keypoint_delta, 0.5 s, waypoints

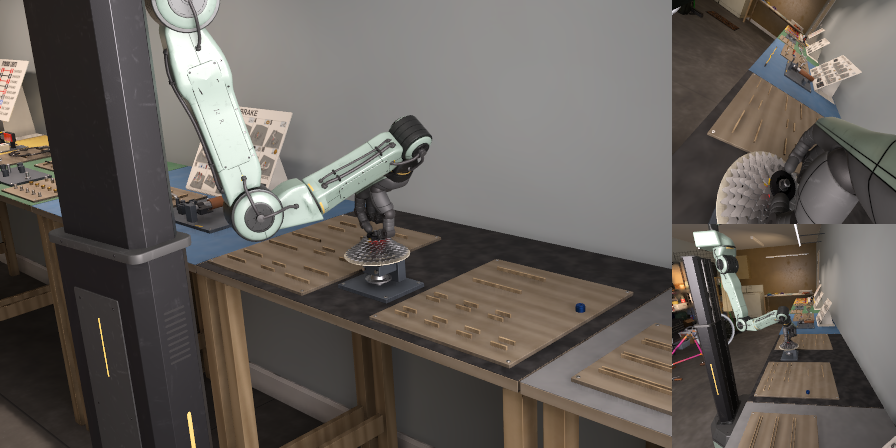R 42 577 1773, 0 100 0, -48 0 88, 17, tips 22 30 130, 23 82 132, 8 52 89, -13 48 80. Base. Camera 691, -2 29 96, 100 8 0

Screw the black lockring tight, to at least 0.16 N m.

R500501500486500511514500490t501509496i502490495m500500493r500500494 B500500499
